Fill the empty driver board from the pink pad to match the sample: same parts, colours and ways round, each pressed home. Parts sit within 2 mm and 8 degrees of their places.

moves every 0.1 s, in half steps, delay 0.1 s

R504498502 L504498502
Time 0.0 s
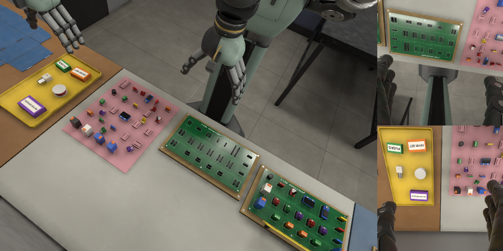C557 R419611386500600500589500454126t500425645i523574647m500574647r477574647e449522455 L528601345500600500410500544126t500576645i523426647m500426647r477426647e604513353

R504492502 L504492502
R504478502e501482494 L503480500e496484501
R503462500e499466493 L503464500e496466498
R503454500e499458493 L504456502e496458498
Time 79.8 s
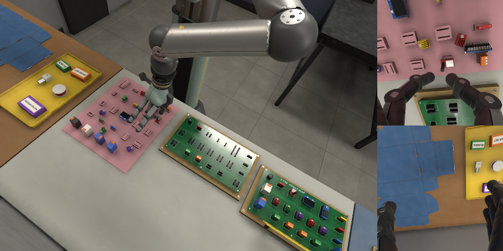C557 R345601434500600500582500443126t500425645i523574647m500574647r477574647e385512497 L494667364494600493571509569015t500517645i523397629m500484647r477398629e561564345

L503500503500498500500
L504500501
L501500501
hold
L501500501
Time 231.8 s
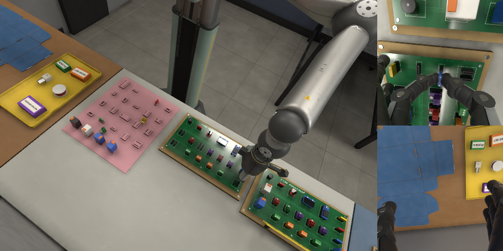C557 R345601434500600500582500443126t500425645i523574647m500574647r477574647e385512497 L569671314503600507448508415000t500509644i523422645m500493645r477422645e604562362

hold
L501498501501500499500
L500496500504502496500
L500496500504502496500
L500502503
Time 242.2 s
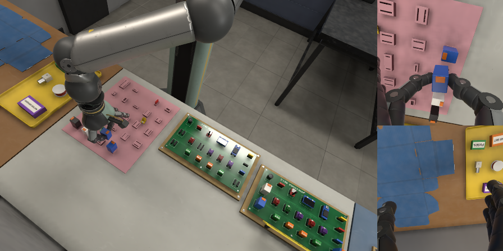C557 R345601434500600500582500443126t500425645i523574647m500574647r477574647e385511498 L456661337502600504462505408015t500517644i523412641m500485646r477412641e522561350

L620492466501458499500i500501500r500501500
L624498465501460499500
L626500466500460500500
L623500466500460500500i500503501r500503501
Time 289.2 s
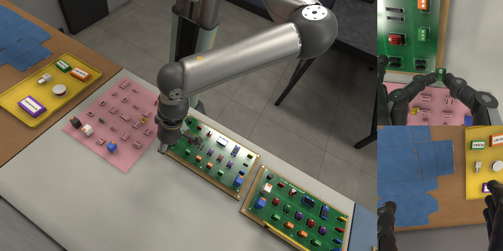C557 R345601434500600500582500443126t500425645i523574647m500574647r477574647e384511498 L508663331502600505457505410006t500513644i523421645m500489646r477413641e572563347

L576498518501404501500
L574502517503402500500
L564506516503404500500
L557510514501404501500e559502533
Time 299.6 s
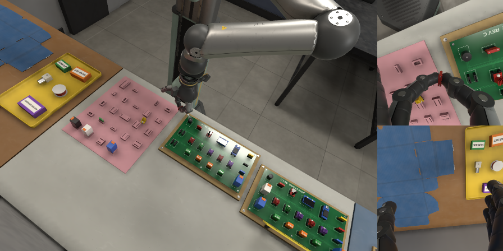C557 R345601434500600500582500443126t500425645i523574647m500574647r477574647e384512498 L517662367495600507551508414000t500509645i523407637m500493647r477410639e589564353

L597500426499548499500
L594500426499546499500t500484492i500501501m500525486r500503501
L597498424499546499500i500503502m500526485r500502501
L599498425499546499500t500483491i500504503m500527484r500503501
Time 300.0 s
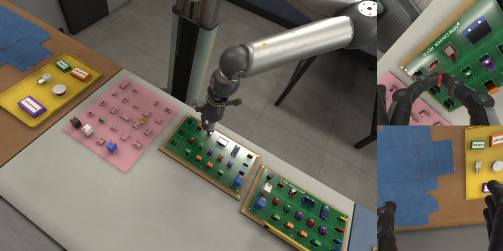C557 R345601434500600500582500443126t500425645i523574647m500574647r477574647e384512497 L536662353497600508522509403000t500509645i523406637m500493647r477413640e606564363

L596500428499546499500t500482491i500503502m500528483r500503502
L592502429499546499500t500481490i500503502m500529482r500504502
L585504434499546499500i500501501m500530481
L577510443499546499500t500480489i500502501m500531480r500503502
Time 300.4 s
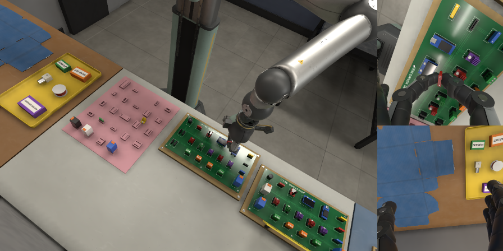C557 R345601434500600500582500443126t500425645i523574647m500574647r477574647e384512497 L559662334500600509484509402000t500509645i523410639m500493647r477417642e613564370

L563518455499546499500i500502501m500532479r500503501
L540528471499538499500
L522532485499528501500i500503502m500533479r500503501
L511526494499516501500i500504502e493498490
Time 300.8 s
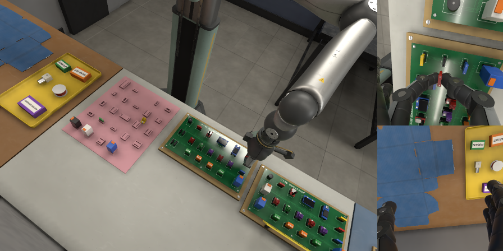C557 R346601434500600500582500443126t500425645i523574647m500574647r477574647e384512497 L573666323503600508453508412000t500509644i523413641m500494647r477421644e613564370

L503518500
L499506501499500499500
Li500503501
L499498501
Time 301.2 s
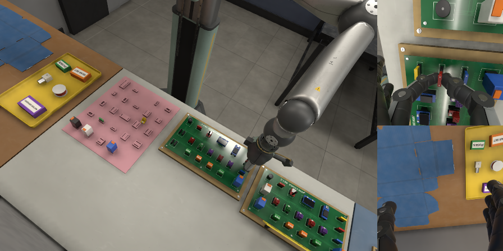C557 R345601434500600500582500443126t500425645i523574647m500574647r477574647e384511497 L575671322503600507447508415000t500509644i523417643m500494647r477422645e612564369

Li500504502
hold
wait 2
L499496504
hold
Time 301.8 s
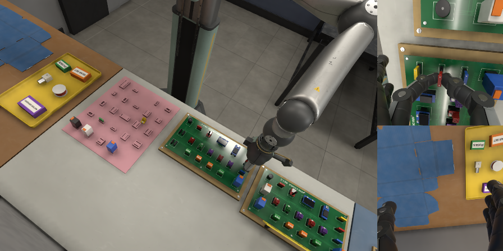C557 R345601434500600500582500443126t500425645i523574647m500574647r477574647e384511497 L574671322504600507447508415000t500509644i523421645m500494647r477422645e612564369

hold
hold
L500498500501500499500
L500498500506498497500
L500502500506498497500
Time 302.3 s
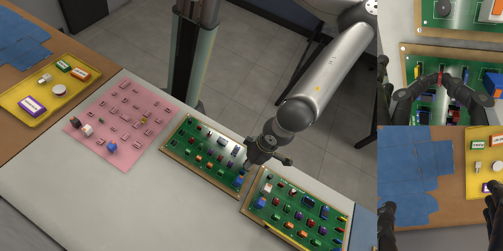C557 R345601434500600500582500443126t500425645i523574647m500574647r477574647e384511497 L574671322504600507447508415000t500509644i523421645m500494647r477422645e612564368

L500506500503498497500
L500508503
L502510504
L500510503
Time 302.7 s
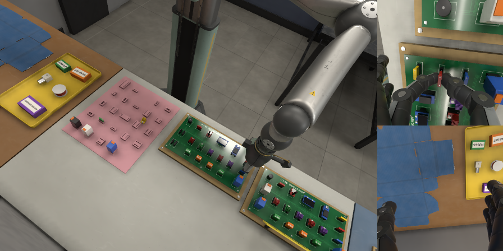C557 R345601434500600500582500443126t500425645i523574647m500574647r477574647e384511497 L574672322506599510449512415000t500508644i523421645m500493647r477422645e609565366

L502512504
L502516504
L502518504
L503518506
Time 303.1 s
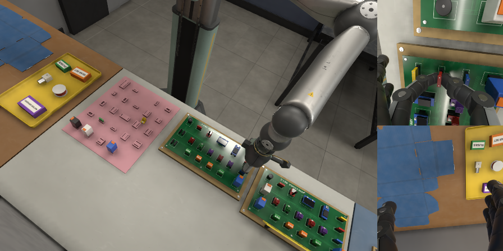C557 R345601434500600500582500443126t500425645i523574647m500574647r477574647e384511497 L574673322506599510449511415000t500508644i523421645m500493647r477422645e609565366

L503518506
L505522507
L501500501500500500500
hold
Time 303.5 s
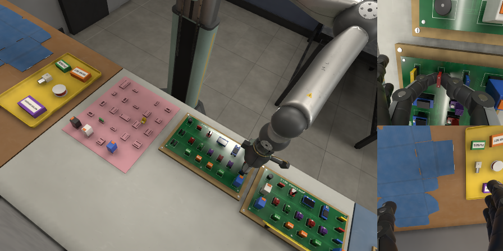C557 R345601434500600500582500443126t500425645i523574647m500574647r477574647e384511497 L574674322505599509449511415000t500507643i523421645m500493646r477422645e609565366

hold
hold
hold
hold
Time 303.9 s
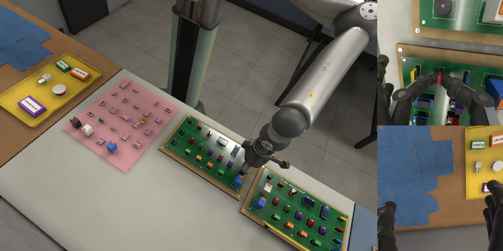C557 R345601434500600500582500443126t500425645i523574647m500574647r477574647e384511497 L574674322506599510449511415000t500508644i523421645m500493647r477422645e609565366

L502502504t500485493i500501500m500526486
Lt500495498m500509496
Lt500501500i500499500m500500501
Li500499500m500499500
Lt500501500
L503498503t500501500m500500499
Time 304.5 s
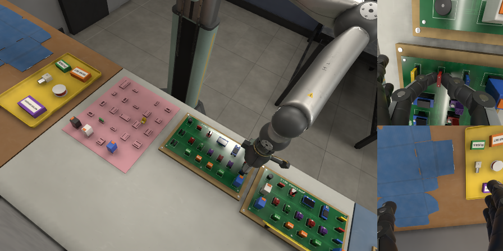C557 R345601434500600500582500443126t500425645i523574647m500574647r477574647e384511497 L574674322505599510449511415000t500509644i523421645m500492648r477422645e609565366

L503492503t500503500m500498499
L500484503t500506500i500493496m500493499r500492496
L499472501t500507500i500487492m500494500r500486493
L494464503i500483489m500496500r500486492
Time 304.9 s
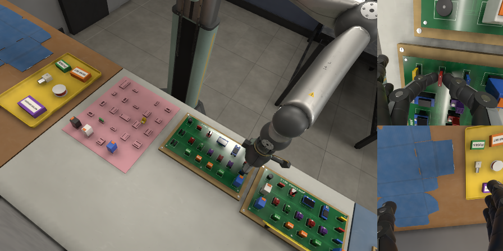C557 R345601434500600500582500443126t500425645i523574647m500574647r477574647e384511497 L574673322506599510449511415004t500512644i523421645m500490647r477422645e610565366

L478458507t500502500i500487491r500487491
L455458510i500489492r500488491
L427468515500502500500i500492494
L405478518499502501500t500499501r500494495
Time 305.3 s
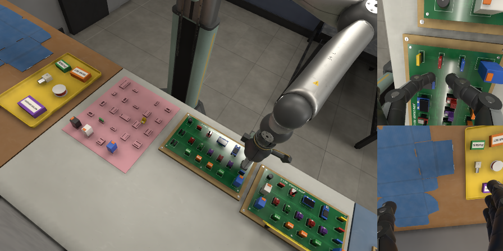C557 R346601434500600500582500443126t500425645i523574647m500574647r477574647e384511497 L571665323505599509449511415014t500517644i523405635m500486647r477406636e610563367

L389488520
L379494525i500499499e430496452
Re500500497 L375498527499500501500r500499499e417486448
L375500524e409484452
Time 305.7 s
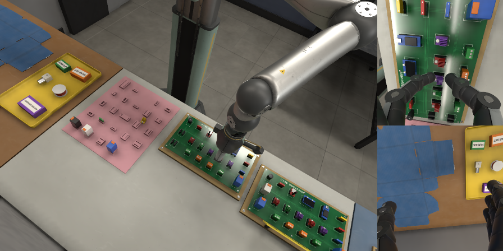C557 R345601434500600500582500443126t500425645i523574647m500574647r477574647e384511497 L549662327505599509448510415013t500516645i523398630m500486647r477399630e599563358

L374498525499500501500
Re500500494 L372498527e395492461
L375500527499500501500e390488467
L372498524e387492472
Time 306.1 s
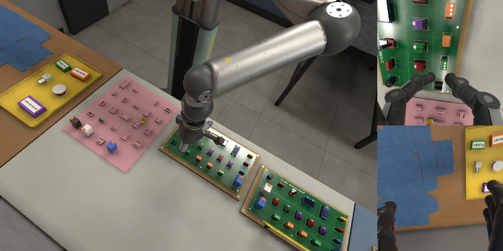C557 R345601434500600500582500443126t500425645i523574647m500574647r477574647e384511498 L518662333505600508448509415013t500516645i523397629m500486647r477398629e579560349

L375498524497500503500e389500482
L372498524
L375498524
L377500525499502501500
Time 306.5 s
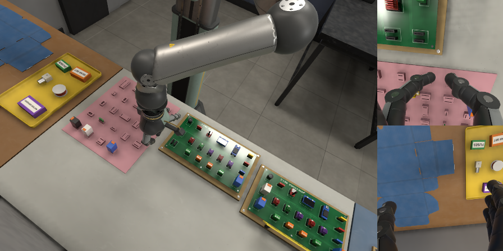C557 R345601434500600500582500443126t500425645i523574647m500574647r477574647e384511498 L494661337504600506448507415013t500516645i523397629m500486647r477398629e554560345

Re501502493 L375498524e373492520
L375500524497500503500e372490530
L381498521
L389500523
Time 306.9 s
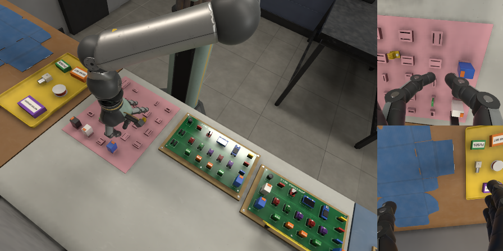C557 R345601434500600500582500443126t500425645i523574647m500574647r477574647e384511498 L466662342504600506448507415013t500516645i523397629m500486647r477398629e527559349

L402500521
L419504515496502502500
L442510510
L464518507
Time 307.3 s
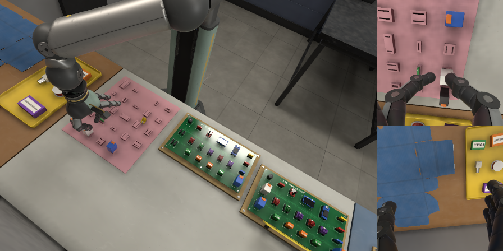C557 R345601434500600500582500443126t500425645i523574647m500574647r477574647e384511498 L442662347503600505448506415013t500516645i523397629m500486647r477398629e505562359

L485520505
L499516501
L503508500
hold
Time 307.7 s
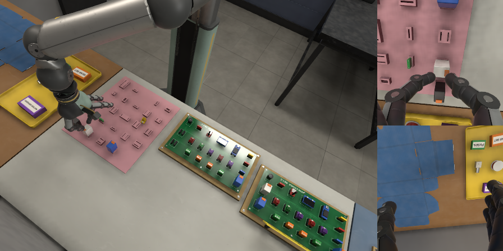C557 R345601434500600500582500443126t500425645i523574647m500574647r477574647e384511498 L435666348503600504447504415013t500516645i523397629m500486647r477398629e500566363

hold
hold
hold
hold
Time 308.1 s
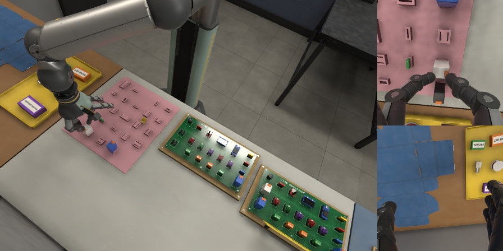C557 R345601434500600500582500443126t500425645i523574647m500574647r477574647e384511498 L434667348502600503447504415013t500516645i523397629m500486647r477398629e499566363

L508498500
hold
hold
hold
